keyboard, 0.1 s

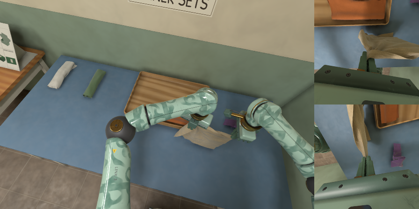R 368 635 249, 1 100 0, 24 0 97, 2. L 184 636 289, 2 100 1, 88 -1 -47, 3. Base. Camera 874, 4 85 53, 100 -5 0

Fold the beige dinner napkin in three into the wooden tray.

R> s1 z2 L> f1 e1 z3
